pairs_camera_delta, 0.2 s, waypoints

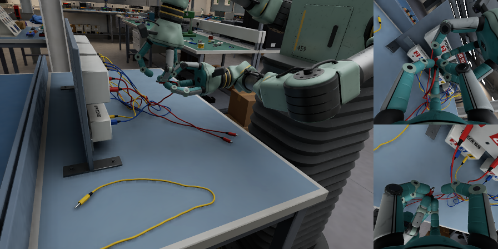R -81 -124 641, -26 89 38, -44 -46 77, 28, tips 0 -21 133, 17 10 133, -23 10 135. L -51 -118 650, -94 12 -32, 5 -88 -47, 5, tips 0 10 147, 9 -6 146, -8 -7 145. Base. Camera 384, 8 -89 -46

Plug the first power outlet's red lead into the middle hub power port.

R: position x=-6 y=-38 z=+9 rotation rx=+0.0 ry=-0.1 rz=+0.1 grip=-2 thumb thumb_x=+0 thumb_y=+0 thumb_z=+0 index index_x=-1 index_y=+0 index_z=-1 middle middle_x=+4 middle_y=+0 middle_z=-2 | L: position x=+1 y=+0 z=+0 rotation rx=+0.0 ry=+0.0 rz=+0.0 grip=-5 thumb thumb_x=+0 thumb_y=-11 thumb_z=-6 index index_x=-11 index_y=+8 index_z=-7 middle middle_x=+9 middle_y=+8 middle_z=-6 | base forward=+0 left=+1 turn_left=+0.0
